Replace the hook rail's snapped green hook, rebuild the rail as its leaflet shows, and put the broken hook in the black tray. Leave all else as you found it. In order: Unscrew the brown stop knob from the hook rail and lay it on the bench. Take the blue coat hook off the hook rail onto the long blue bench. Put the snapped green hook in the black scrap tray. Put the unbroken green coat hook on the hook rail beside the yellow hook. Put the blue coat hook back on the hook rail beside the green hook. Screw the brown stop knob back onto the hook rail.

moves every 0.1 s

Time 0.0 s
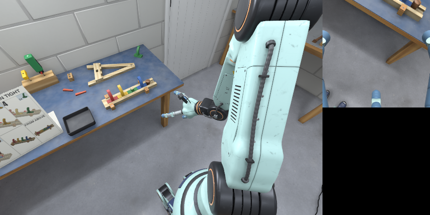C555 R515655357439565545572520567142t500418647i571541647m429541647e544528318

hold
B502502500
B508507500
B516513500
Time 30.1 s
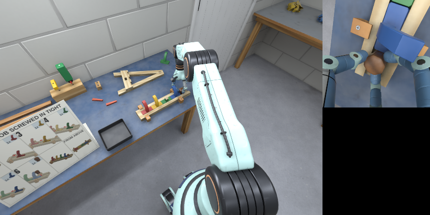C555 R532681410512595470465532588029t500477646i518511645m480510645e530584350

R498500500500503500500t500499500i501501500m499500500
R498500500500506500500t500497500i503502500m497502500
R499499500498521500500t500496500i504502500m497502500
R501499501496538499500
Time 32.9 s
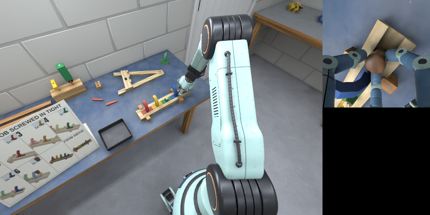C555 R532681410482595524557531424031t500476646i521513646m481511646e538553339

R501501502501459502500t500511496i486492494m513493494
R501501503501448502500t500505498i492494496m508496497
R500500504501444503500t500506498i491493496m509496496
R499500504501443503500t500506497i490492495m511495495
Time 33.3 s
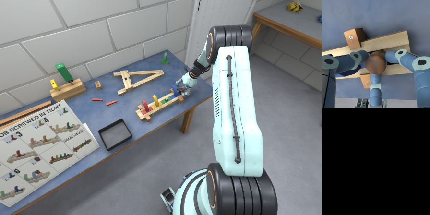C555 R532681410467594504593534487029t500478645i519513645m481510645e543560344

R498501504501443502500t500508497i489490494m513494494
R498501504500442501500
R497500504500443501500m514495494
R496500503500443501500i491490495
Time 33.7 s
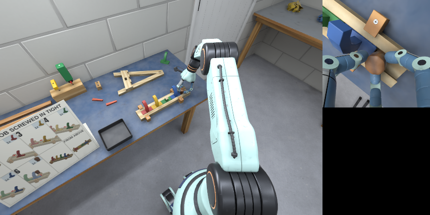C555 R532681410474594476570535563029t500477646i518513645m480510645e543576349

R495501502501442500500m514496494
R495501502502442500500
R494500501502444500500
R494501500503446500500
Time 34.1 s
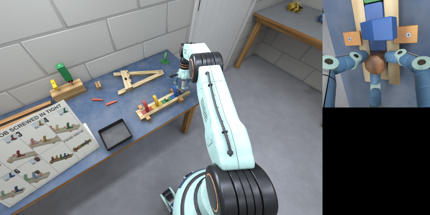C555 R532681410500594467497533594028t500477646i518512645m480509645e535586351

R495501499503453500500
R496500499501472500500
R497500500500490500500
Rm515497494
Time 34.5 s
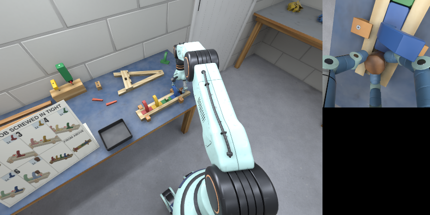C555 R532681410511595471464531588028t500477646i519511645m480509645e531583350

hold
Rt500506497i493494497m511497496
R497500500500501500500t500502499i498498499m504499499
R497500500500502500500t500499500i501501500m499500500
R498500500500503500500t500497500i503502500m497502500
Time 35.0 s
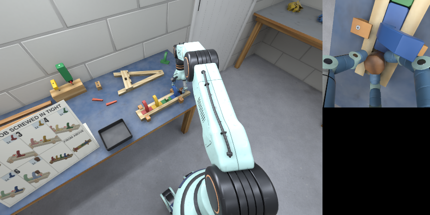C555 R532681410511595471465531588030t500476646i519512645m479509646e531583350

R498500500500506499500t500496500i504502500m497502500
R500500500498521499500
R501499501496537500500m499501500
R503498501495548500500m500501499
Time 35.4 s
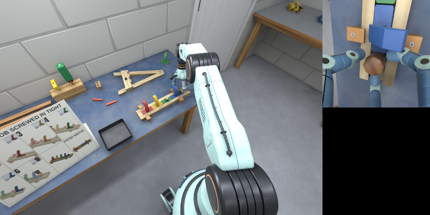C555 R531680410502594466494534594038t500472646i522513645m475512646e534588351

R503497500494555501500
R503497499495557502500
R503498499497557502500
R503499498499557501500m501499500
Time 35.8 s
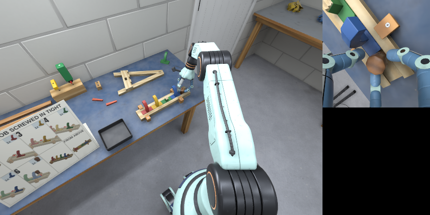C555 R531680410472592471565540564039t500472646i523514645m475513645e543582351

R502499497500558500500
R501500496501557499500
R501501496500557498500m500500501
R501501497499556496500i501501500
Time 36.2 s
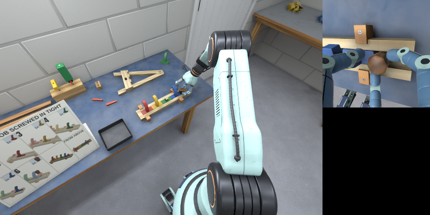C555 R531680410461592503592539490038t500472646i523514645m476512645e546563345

R500502497498556495500t500499500i502501501m499502501
R499502497497553495500t500498501i503501501m499502501
R498502498497547495500
R498501500499528497500m499502501
